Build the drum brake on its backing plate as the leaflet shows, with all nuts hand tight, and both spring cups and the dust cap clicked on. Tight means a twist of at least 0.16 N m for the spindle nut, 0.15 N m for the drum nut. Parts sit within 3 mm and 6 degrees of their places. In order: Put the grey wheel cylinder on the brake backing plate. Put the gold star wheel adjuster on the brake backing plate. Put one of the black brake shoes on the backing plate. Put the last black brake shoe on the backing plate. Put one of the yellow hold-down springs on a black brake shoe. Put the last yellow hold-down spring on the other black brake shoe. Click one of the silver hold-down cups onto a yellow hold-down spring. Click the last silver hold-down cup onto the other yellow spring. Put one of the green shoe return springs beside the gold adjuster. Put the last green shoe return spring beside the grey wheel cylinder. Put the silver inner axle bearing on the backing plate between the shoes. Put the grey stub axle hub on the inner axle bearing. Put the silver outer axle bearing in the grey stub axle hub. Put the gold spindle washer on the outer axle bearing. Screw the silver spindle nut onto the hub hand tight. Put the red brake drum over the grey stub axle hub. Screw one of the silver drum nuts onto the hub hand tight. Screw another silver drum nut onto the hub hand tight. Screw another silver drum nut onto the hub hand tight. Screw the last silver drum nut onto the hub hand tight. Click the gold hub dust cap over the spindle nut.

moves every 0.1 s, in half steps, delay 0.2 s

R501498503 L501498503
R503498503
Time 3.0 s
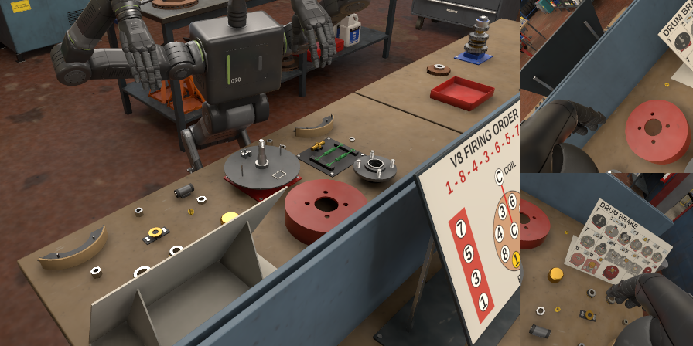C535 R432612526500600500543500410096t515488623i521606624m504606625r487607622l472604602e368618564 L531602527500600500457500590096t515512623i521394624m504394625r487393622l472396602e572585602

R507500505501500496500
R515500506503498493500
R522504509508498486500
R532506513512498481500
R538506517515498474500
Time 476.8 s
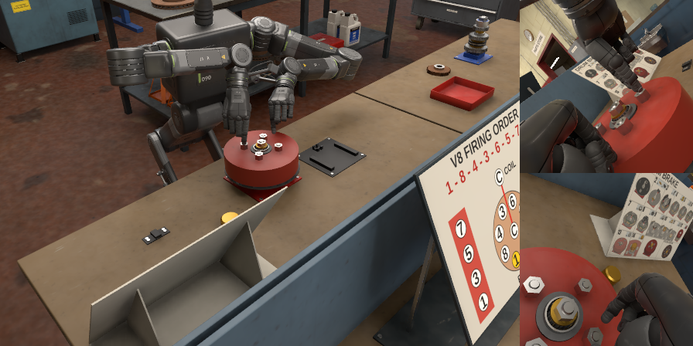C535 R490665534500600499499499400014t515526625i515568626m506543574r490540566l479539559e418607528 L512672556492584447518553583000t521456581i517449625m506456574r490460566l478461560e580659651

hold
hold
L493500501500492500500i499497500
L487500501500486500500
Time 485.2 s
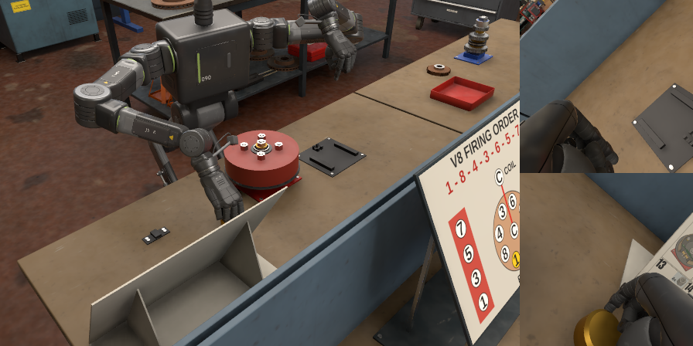C535 R481695480500600499565500424038t515510625i515581626m506543574r490540566l479539559e391632525 L563646593500600501444499583000t521456581i518452625m506456574r490460566l478461560e586634673

Rt501503500i500500499
Rt500507499i500492499m500500499r500500499
Rt500516498i501484497m500500497r500500497l500500497
Rt501522496i503476495
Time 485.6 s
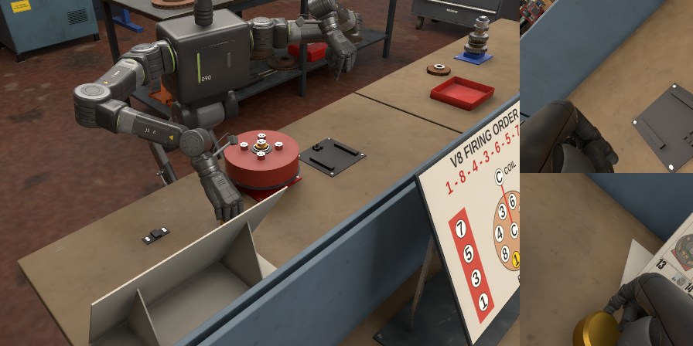C535 R481695480500600499565500424034t515512625i515578626m506543574r490540566l479539559e391632525 L563646593500600501444499583000t521456581i518452625m506456574r490460566l478461560e586634673

Rm500500497r500500497
R499496502t502524496i503476495m500500497r500500497l501501498
R499486502m500500497l501501498
R499472502m500500497r500500497l501501498
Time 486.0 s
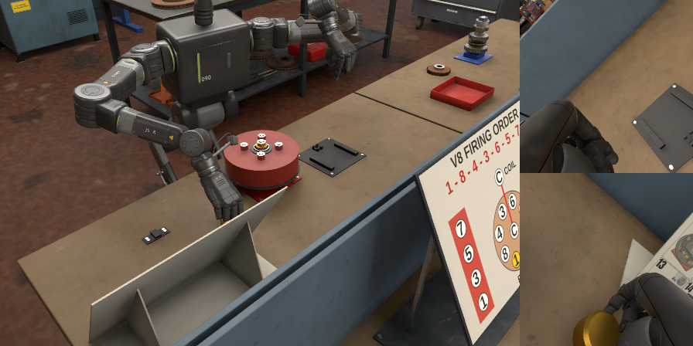C535 R481695480500600499565500424031t515514624i516576625m506544571r490540563l479539557e391632525 L563646593500600501444499583000t521456581i518452625m506456574r490460566l478461560e586634673

R499452502m500500497l500500498
R499434504m500500497r500501497l500500498e499470502
R502412512499498502500e501460503
R508398523499496502500m500500497r500501498l500501498e500456504
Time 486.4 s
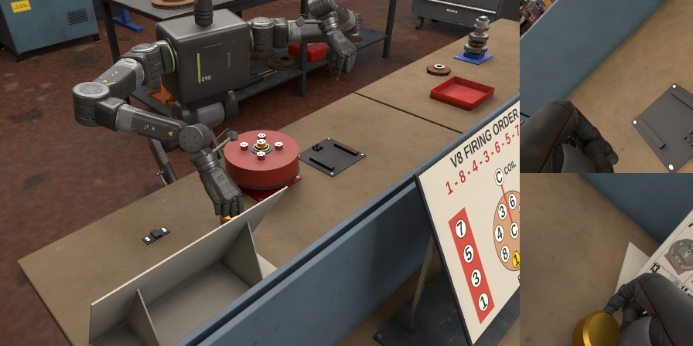C535 R481690480500600499565500424031t515513624i516576625m506544567r490540560l479540554e391630526 L563646593500600501444499583000t521456581i518452625m506456574r490460566l478461560e586634673

R519400544500492500500e502458505
R526410564500488500500
R532424582500486500500m500501499r500501499l500501499
R535438591500486500500
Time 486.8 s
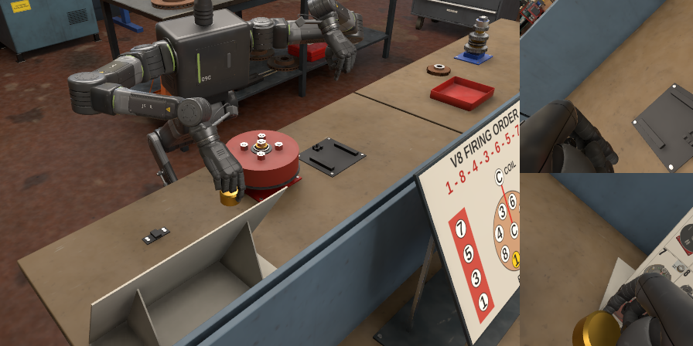C535 R482672484500600499566499425031t515513624i516576625m506544564r490541557l478541552e390622526 L563646593500600501444499583000t521456581i518452625m506456574r490460566l478461560e586634673

R538448595500484500500
R540456600502482501500r499502499
R541472602502482501500e530472501
R542484605502482501500
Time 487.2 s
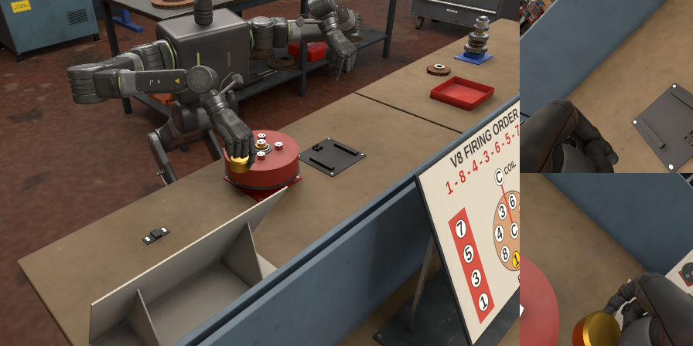C535 R489659501500600498574499432032t515513624i516576625m506545563r490542556l478542551e393617527 L563646593500600501444499583000t521456581i518452625m506456574r490460566l478461560e585634673

R540496604500482500500
R538504599500484500500
R528516576500488500500
R517520548502492501500
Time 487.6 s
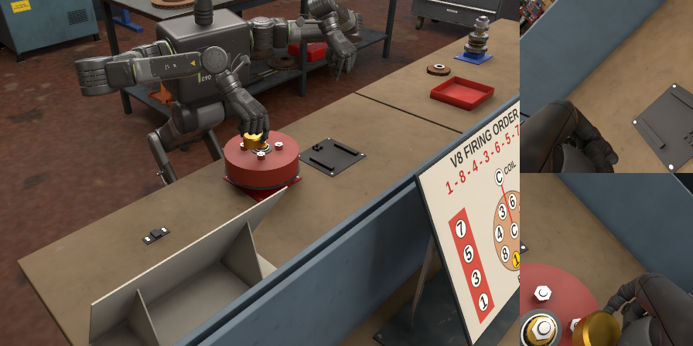C535 R498655522500600499582500442032t515513624i516576625m506545563r490543556l478542551e399612527 L563646593500600501444499583000t521456581i518452625m506456574r490460566l478461560e585634673

R506514522
R501506509
Rt503524495
hold
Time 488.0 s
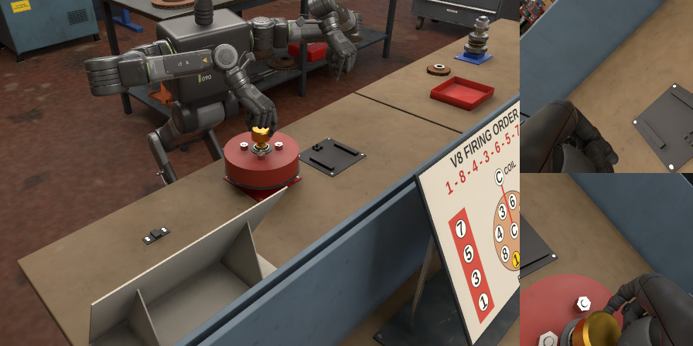C535 R502659533499600499585500447032t515513624i516576625m506545563r490543556l478542551e405612526 L563646593500600501444499583000t521456581i518452625m506456574r490460566l478461560e585634673

hold
R496498499t503534492i503467490
R498500495501500498500t504537490i504464487
R499504493t504539489i505462487
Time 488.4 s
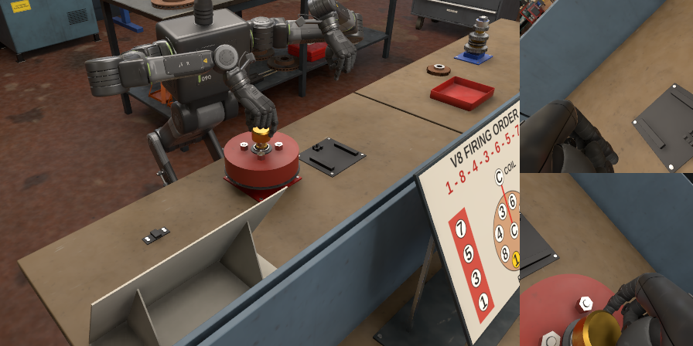C535 R502659533499600499585500447032t515514624i516576625m506545563r490543556l478542551e405612526 L563646593500600501444499583000t521456581i518452625m506456574r490460566l478461560e585634673

R500508496
R498510499
R497510501
R497510503e496500499
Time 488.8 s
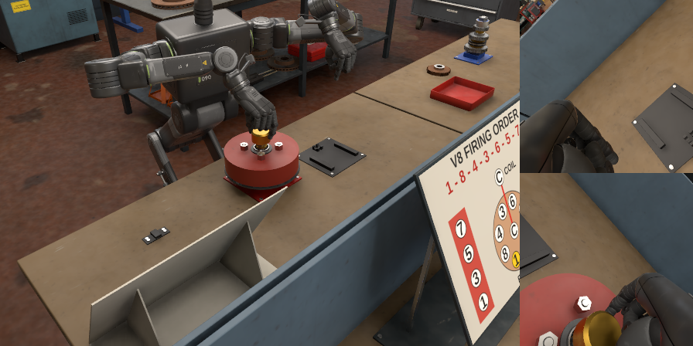C535 R502660532500600500585500447031t516514624i513575625m506545563r490543556l478542551e404613526 L563646593500600501444499583000t521456581i518452625m506456574r490460566l478461560e585634673

R497510501e500500500
R497510501e498502499
R497510501
R497510501t502539489
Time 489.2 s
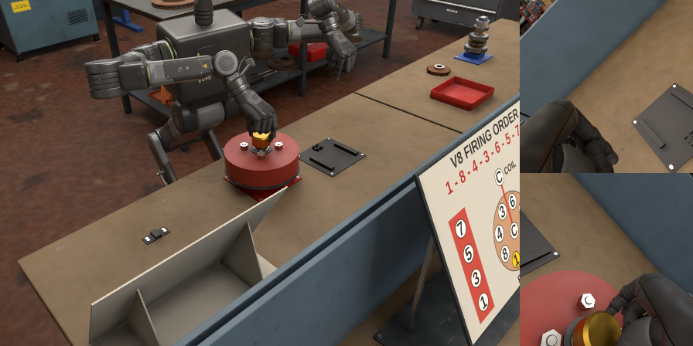C535 R502662532500600500585500447031t516514624i514575625m506545563r490543556l478542551e404614526 L563646593500600501444499583000t521456581i518452625m506456574r490460566l478461560e586634673

R498510499
R497510501
R497508501
hold
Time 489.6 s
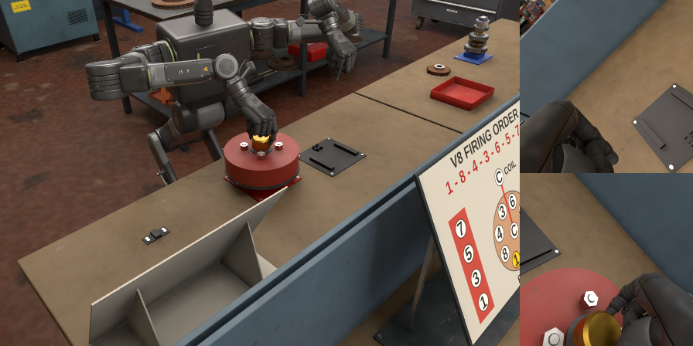C535 R502665532500600500585500447031t516514624i514575625m506545563r490543556l478542551e404615526 L563646593500600501444499583000t521456581i518452625m506456574r490460566l478461560e586634673

Rt501539489
hold
hold
hold
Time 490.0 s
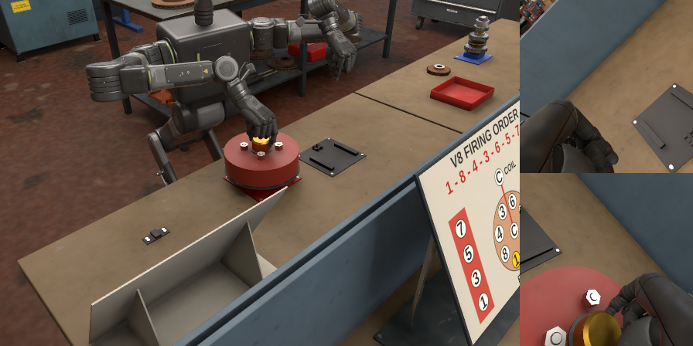C535 R502666532500600500585500447031t516514624i514575625m506545563r490543556l478542551e404615526 L563646593500600501444500583000t521456581i518452625m506456574r490460566l478461560e586634673

R498500499
R498504499
R497508501
R497512501
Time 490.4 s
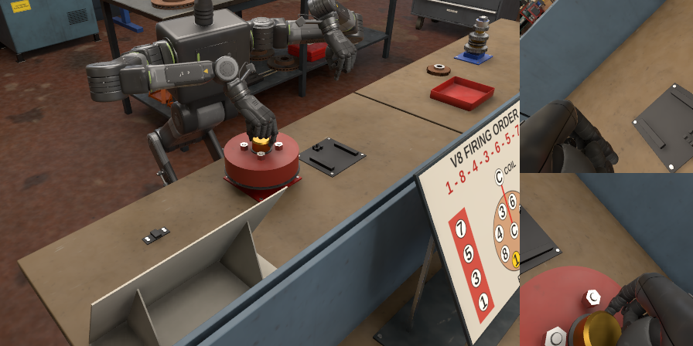C535 R502666532500600500585500447031t515514624i514575625m506545563r490543556l478542551e404615526 L563646593500600501444499583000t521456581i518452625m506456574r490460566l478461560e586634673

hold
R498512499500500500500
hold
R496514499
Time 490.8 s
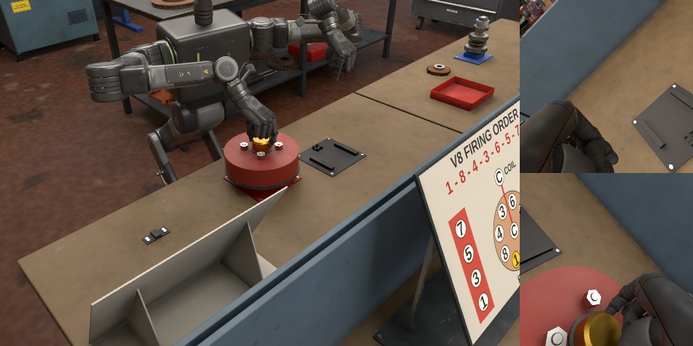C535 R503667532500600499585499447031t514514624i514575625m506545563r490543556l478542551e404616525 L563646593500600501444500583000t521456581i518452625m506456574r490460566l478461560e586634673

hold
R496512499
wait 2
R499500497500500500500t500521497i503480496
Rt501500500i500499500
Rt500499500i500501500
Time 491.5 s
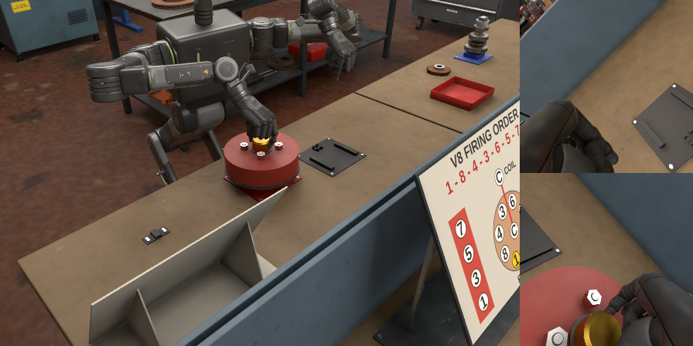C535 R503667532501600499585499447031t514514624i514575625m506545563r490543556l478542551e404616525 L563646593500600501444500583000t521456581i518452625m506456574r490460566l478461560e586634673

Rt500499500i500502500
R497500501i500502500
Rt500499500i500503500
Rt500496500i500507500m500499504r500498504l500498503
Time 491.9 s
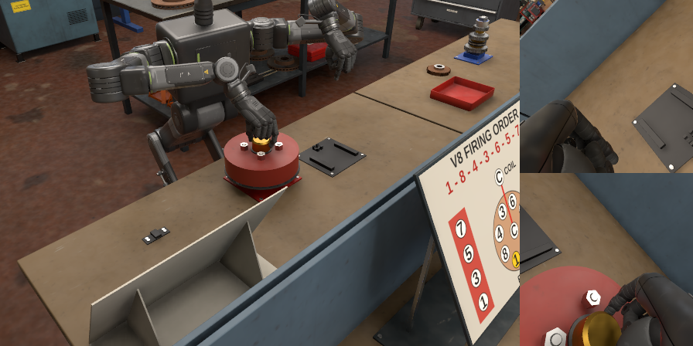C535 R503667532500600499585499447036t515510624i514577625m506545563r490543556l478542551e405616525 L563646593500600501444499583000t521456581i518452625m506456574r490460566l478461560e586634672

Rt500497500m500498507l500499503
Rt500499500m500498507r500498507l500499503
Rt500502500m500500506r500500504l501498504
R497496501m500501505r500500504
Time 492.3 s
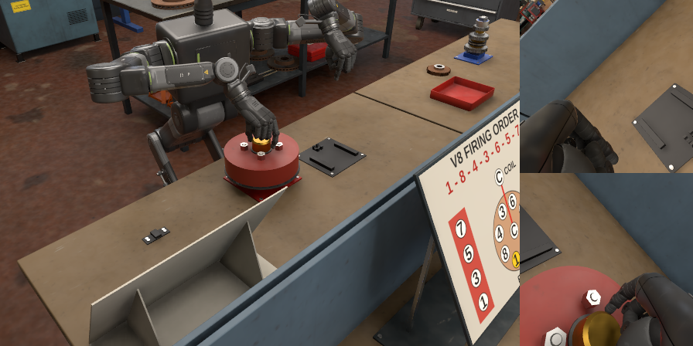C535 R503667532500600499585499447041t515507624i514583625m506543567r490542559l478541553e405616525 L563646593500600501444499583000t521456581i518452625m506456574r490460566l478461560e586634672

R496494500l501499503
R496484500r500500502
R497472501r500500502l500500502
R499470502
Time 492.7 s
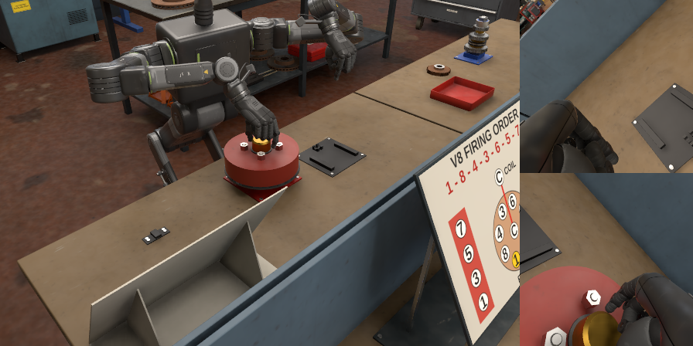C535 R503667532500600499585499447040t515509624i514584625m506543574r490541564l479539557e404616525 L563646593500600501444500583000t521456581i518452625m506456574r490460566l478461560e586634673

Rr500499501
R497494501
Rl501500501
hold
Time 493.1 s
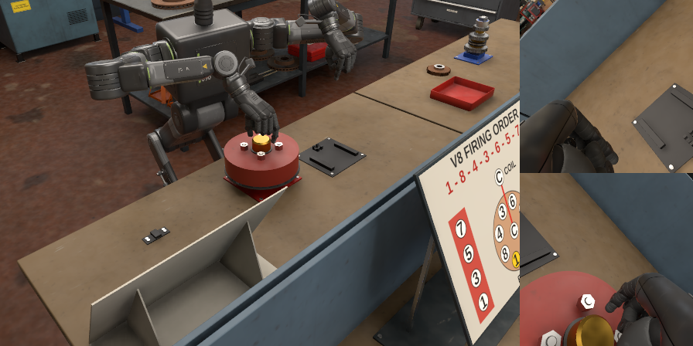C535 R503662532501600499585499447040t515509624i514584625m506544574r490541566l478539559e404614526 L563646593500600501444500583000t521456581i518452625m506456574r490460566l478461560e586634673

hold
hold
hold
R496498500
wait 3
R487480499500502500500
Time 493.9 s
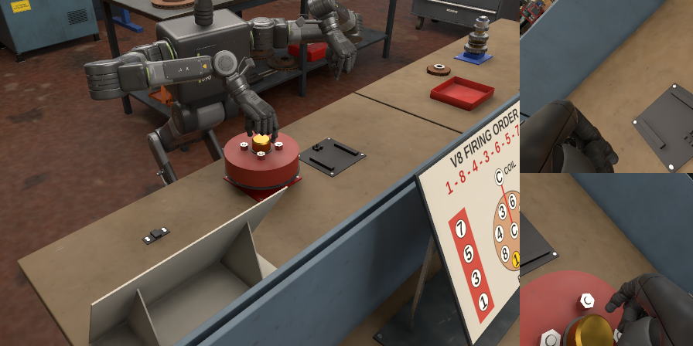C535 R502662532500600499585499447040t515509624i514584625m506544574r490540566l479539560e404614526 L563646593500600501444499583000t521456581i518452625m506456574r490460566l478461560e586634673

R472462495500506500500
R442454490500514500500
R416460484502522501500e429486517
R397466478502528501500e409492522
R392470479500528500500e408502526
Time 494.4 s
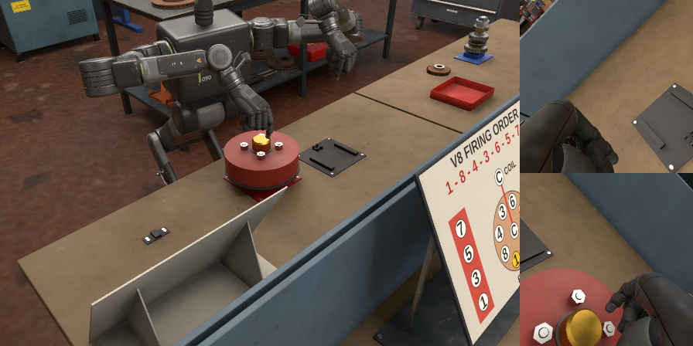C535 R497657531500600499583499444040t515509624i514584625m506544574r490540566l479539560e399612527 L563646593500600501444499583000t521456581i518452625m506456574r490460566l478461560e586634673

R392474479500528500500e408508530
R392472479502528501500
R395472477501528503500
R402474480501526503500
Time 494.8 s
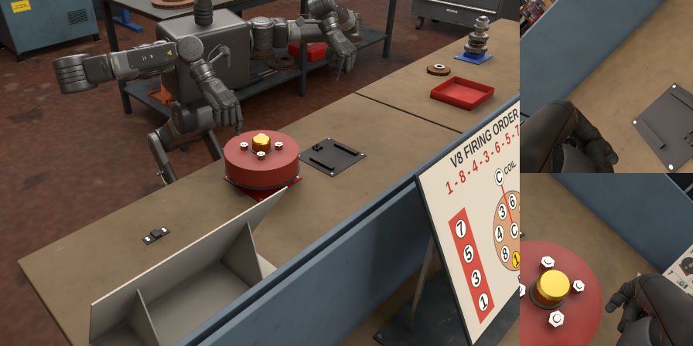C535 R477651527501600499570499429040t515509624i514584625m506544574r490540566l479539560e381612532 L563646593500600501444499583000t521456581i518452625m506456574r490460566l478461560e586634673

R420480485499522502500
R444486490500516500500
R470490494
hold
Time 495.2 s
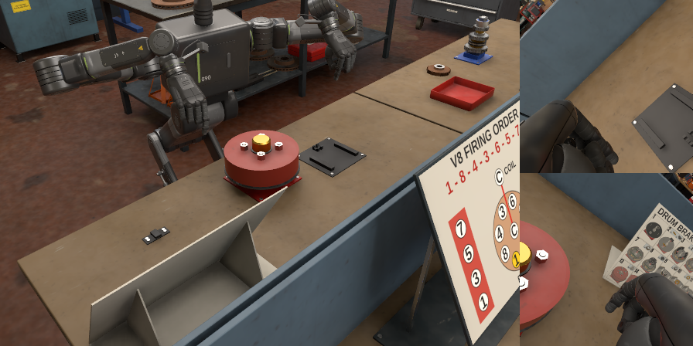C535 R457647522501600500557500418040t515509624i514584625m506544574r490540566l479539560e366616539 L563646593500600501444500583000t521456581i518452625m506456574r490460566l478461560e586634673

R500498500501500503500
hold
hold
Lt500500502i499497501m500500501
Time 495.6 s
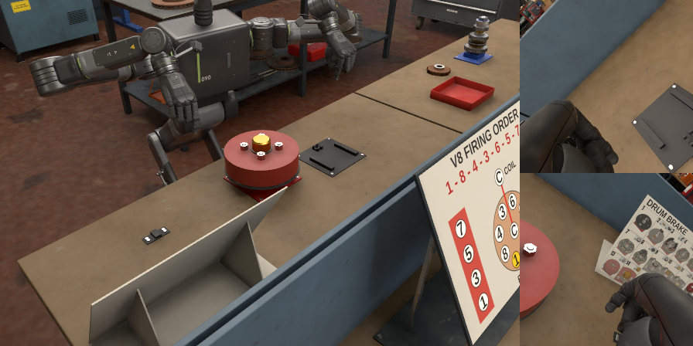C535 R454646522500600500554500416040t515509624i514584625m506544574r490540566l479539560e363617540 L563646593500600501444500583000t521456581i518452625m506456574r490460566l478461560e586634673

Lt499502517i499484504m500499510r500501505l500500501
Lt497519538i500463504m499487534r499498526l501503514
Lt495542540i502454500m498457547r498472551l499490538
Lt495552523i504460496m499443537r498444548l495457546
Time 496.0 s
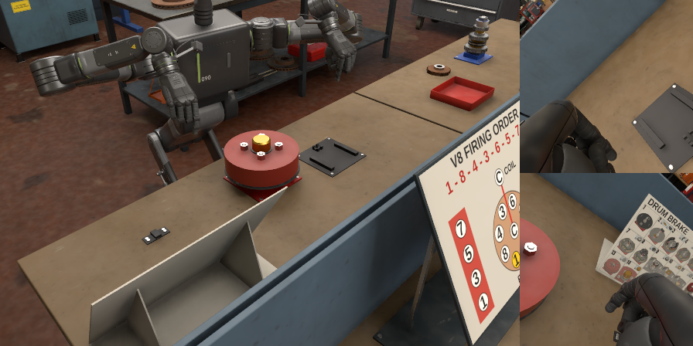C535 R454646522500600501554501416040t515509624i514584625m506544574r490540566l479539560e364617540 L563646593500600501444500583000t521456586i517447626m506456577r490460567l478461560e586634673

Lt498534506i504477495m499452515r499444526l493438527
Lt499517498r500466505l496450504
Lt500507498m500492499r500485498
Lr500490498l501491496
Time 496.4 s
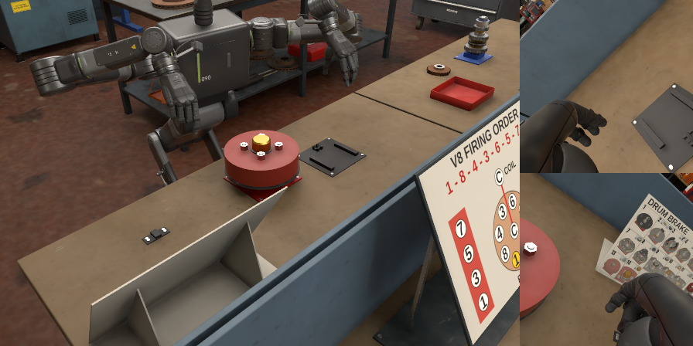C535 R454646522500600501554501416040t515509624i514584625m506544574r490540566l479539560e364617540 L563646593500600501444499583093t515506625i520398625m504398626r488406623l472413609e586634673

Ll500495497
hold
hold
hold
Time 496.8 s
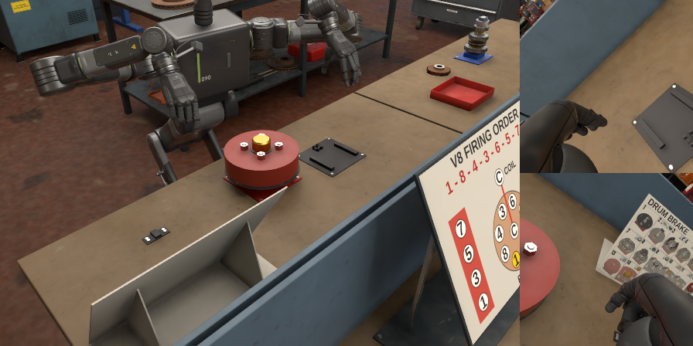C535 R454646522500600501554501416040t515509624i514584625m506544574r490540566l479539560e364617540 L563646593500600501444500583096t515512623i521398625m504394625r488394621l473398604e586634673

Ll499497498
hold
hold
hold
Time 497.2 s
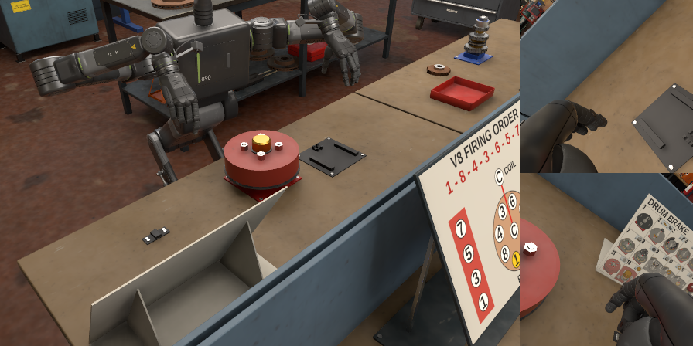C535 R454646522500600501554501416040t515509624i514584625m506544574r490540566l479539560e364617540 L563646593500600501444500583096t515512623i521398625m504394625r488393621l473399604e586634673

hold
hold
hold
hold
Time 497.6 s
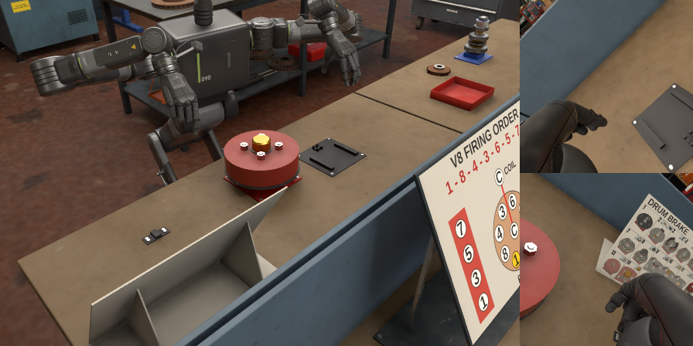C535 R454646522500600501554501416040t515509624i514584625m506544574r490540566l479539560e364617540 L563646593500600501444500583096t515512623i521398625m504394625r488393621l473399604e586634673

done
